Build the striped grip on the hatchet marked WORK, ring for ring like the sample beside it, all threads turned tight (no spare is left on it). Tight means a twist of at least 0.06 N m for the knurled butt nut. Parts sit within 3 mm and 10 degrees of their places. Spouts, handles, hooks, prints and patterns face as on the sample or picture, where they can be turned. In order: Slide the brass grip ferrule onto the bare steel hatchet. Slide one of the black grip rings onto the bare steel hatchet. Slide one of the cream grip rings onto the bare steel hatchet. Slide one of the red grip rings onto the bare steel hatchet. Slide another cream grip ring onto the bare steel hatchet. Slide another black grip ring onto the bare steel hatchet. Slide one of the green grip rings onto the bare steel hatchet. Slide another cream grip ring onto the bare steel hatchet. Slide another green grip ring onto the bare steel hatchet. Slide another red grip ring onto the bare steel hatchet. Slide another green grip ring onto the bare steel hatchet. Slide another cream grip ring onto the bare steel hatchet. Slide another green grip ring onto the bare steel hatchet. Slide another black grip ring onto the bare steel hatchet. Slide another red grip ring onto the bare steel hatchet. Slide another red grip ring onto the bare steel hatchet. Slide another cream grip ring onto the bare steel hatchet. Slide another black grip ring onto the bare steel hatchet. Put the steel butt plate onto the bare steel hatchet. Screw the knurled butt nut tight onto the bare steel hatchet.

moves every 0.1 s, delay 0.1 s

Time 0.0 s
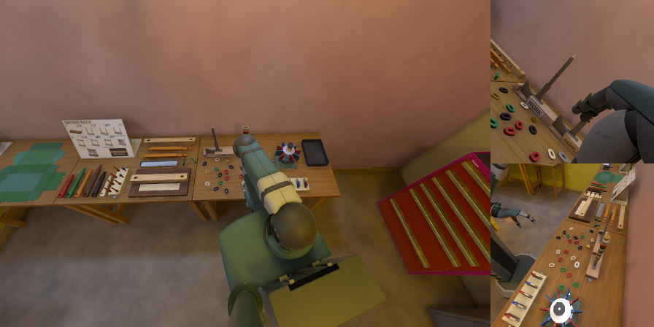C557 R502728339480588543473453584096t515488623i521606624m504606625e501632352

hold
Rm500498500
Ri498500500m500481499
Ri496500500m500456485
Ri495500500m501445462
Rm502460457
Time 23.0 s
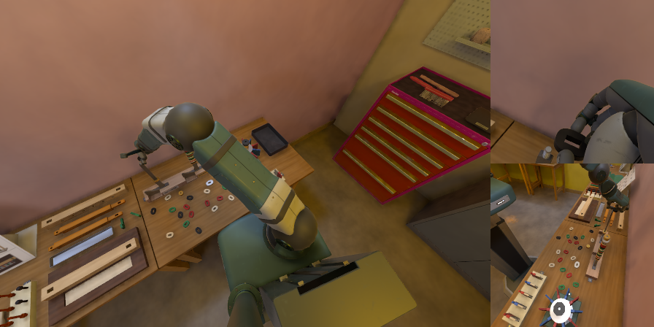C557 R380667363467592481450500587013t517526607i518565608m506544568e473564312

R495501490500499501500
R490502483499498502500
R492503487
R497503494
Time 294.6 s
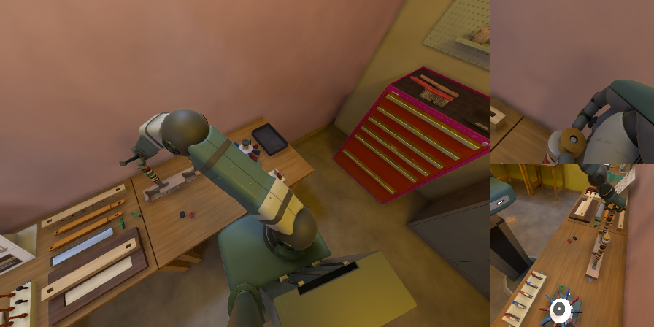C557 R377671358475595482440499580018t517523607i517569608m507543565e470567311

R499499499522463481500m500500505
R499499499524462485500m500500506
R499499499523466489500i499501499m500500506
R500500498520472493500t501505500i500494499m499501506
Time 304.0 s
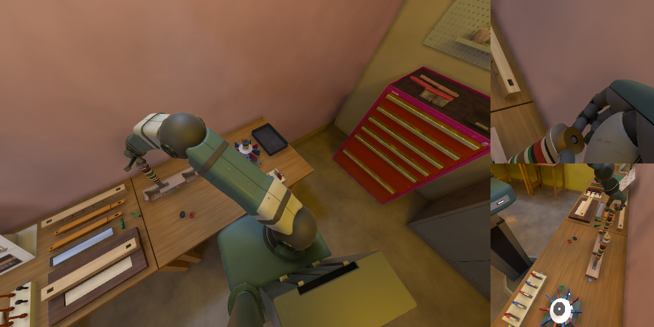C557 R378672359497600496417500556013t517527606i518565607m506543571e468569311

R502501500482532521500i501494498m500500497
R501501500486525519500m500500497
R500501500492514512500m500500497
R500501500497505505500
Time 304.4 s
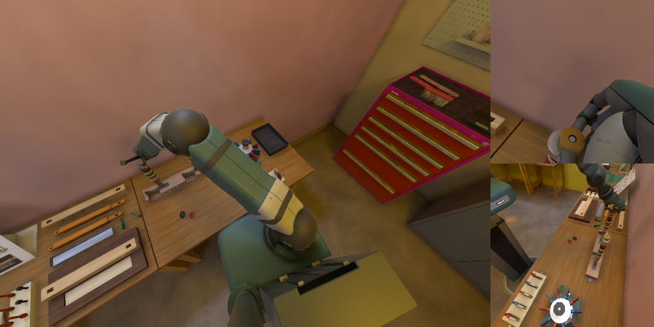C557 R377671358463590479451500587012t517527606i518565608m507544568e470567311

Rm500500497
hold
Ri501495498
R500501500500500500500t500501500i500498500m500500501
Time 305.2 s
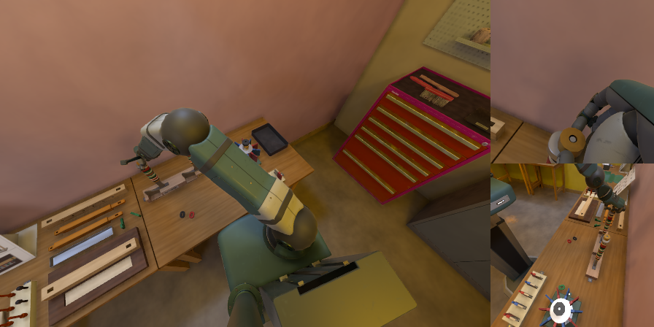C557 R377671358467592480448500585016t517525607i517567608m507544566e470567311

R499499500519466480500t500499500m500500503
R499499499522464482500i500501500m500500505
R499499499523463485500m500500506
R499499499523466489500m500500505
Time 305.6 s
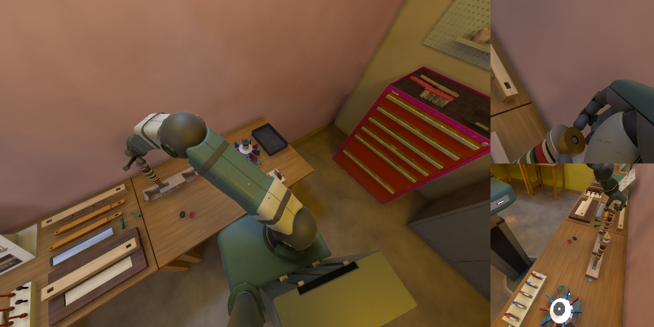C557 R378672359499600501414499550020t517522607i517571607m507543569e468569311

R499499499520472493500t501505499i501495500m500500504
R500499499513482496500
R500500500506492498500
R500500500t500499500i500496500
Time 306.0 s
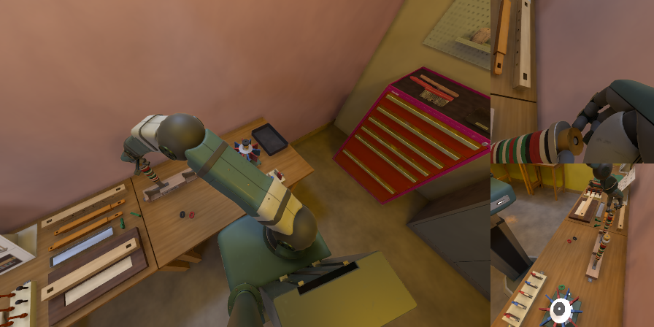C557 R378671360505597526402500518014t517526606i518567607m507543574e468569310

R500500500498502501500t500498500i499500500
R501500500491512503500t500500499i500498499m500500499
R501500501484522505500t500504499i501497499m500500497
R501500502478531509500t500505499i501495498
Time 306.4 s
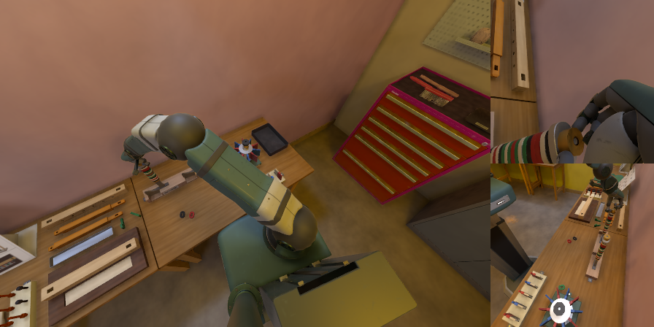C557 R378671359504598517404499528014t517525606i518565607m507543574e468569310

R502500502476536512500m500500497
R502500501477537516500t501505498i501494498m500500497
R502501501479536520500m500500497
R502501500482532521500t501504499i500495499m500500497
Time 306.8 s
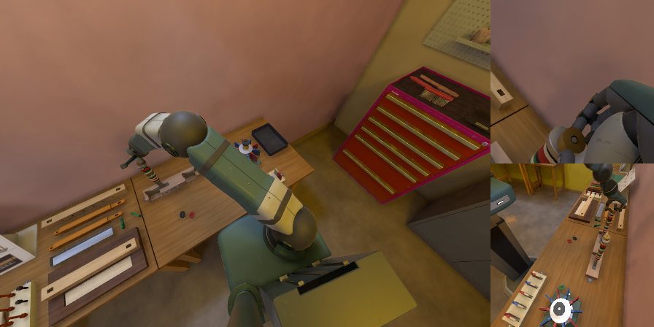C557 R378671359485598486431499572012t517527606i518565607m507544570e469569311

R502501500486525519500i500494498m500500497
R501501501492514512500m500500497
Rm500500497
R500501501499501501500t502504498m500500497
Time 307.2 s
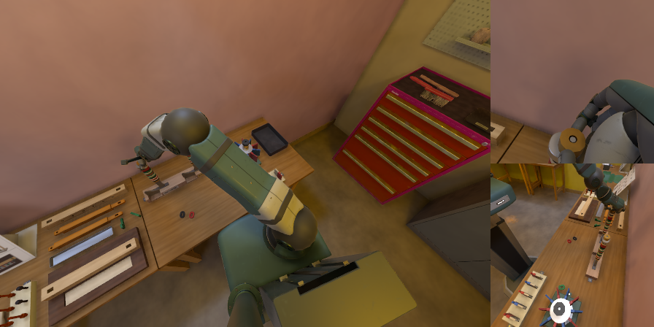C557 R377671358458588479455500589012t516528606i517565608m507544566e470567311

hold
Rm500501498
Rt502503499i501495498m500501499
Rt500501500i500498500m500500501
R500501500500499499500t500499500i500501500
R500500500505492492500t499496500i499503500
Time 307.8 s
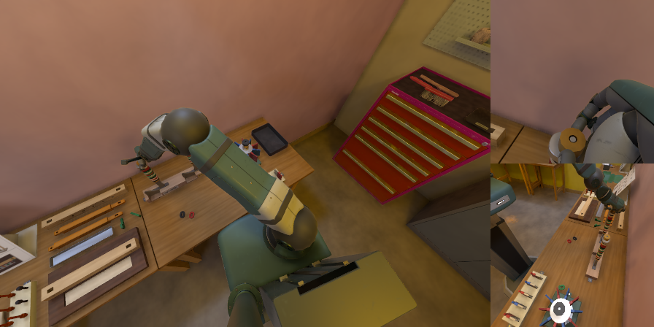C557 R377671358458588479455500589012t516528606i518565608m507544563e470567311

R499500501510482485500t499494501i499505499
R498499501516473480500t499496500
R499499500519466479500t501499500i500503500m500499504
R499499499522463481500m500500506
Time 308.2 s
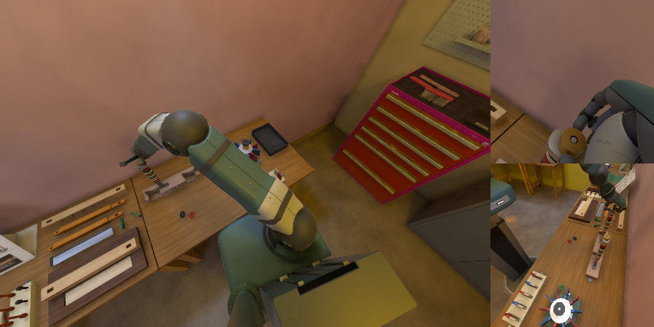C557 R378672359480597484435499576020t515522607i517570607m507544564e469568311

R499499499523463485500m500500506
R499499499523466490500m500500506
R499499499520472493500t501505500i500495500m500500505
R500499499513482496500
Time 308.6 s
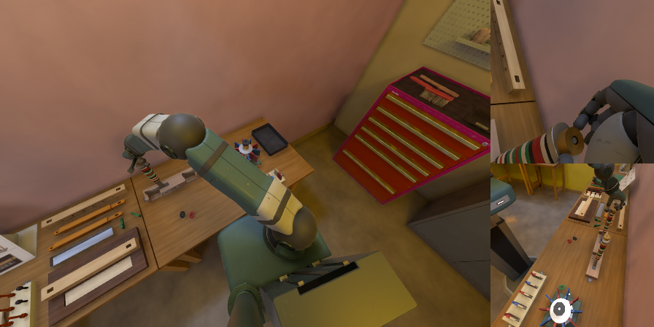C557 R378672359504599514406499533019t516523607i517571608m507543571e468569310

R500500499506492498500i501495500
R500500500t500498500i501495500
R500500500498502501500t500498499i500499499
R500500501491512503500t500501499i500498499m500500498
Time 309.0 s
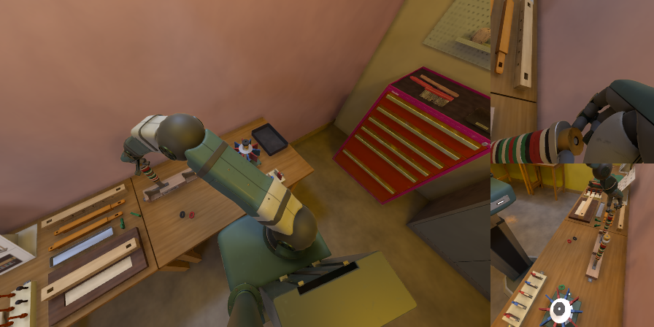C557 R378671360505596526401500517014t517526607i518566608m507543574e467569309

R501500501483523505500t500505498i500497498m500500497
R502500502478531509500i501496498m500500497
R502500501477536512500t501506498i501494498m500500497
R501500500477537516500t501505499m500500497
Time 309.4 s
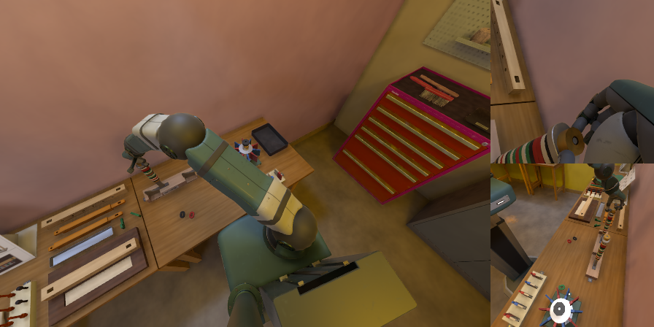C557 R378672359502600505411499545012t517527606i518565607m507543572e468569311

R501500501479536520500m500500497
R502501501482531521500m500500497
R503501501486525519500m500500497
R502501501492515512500
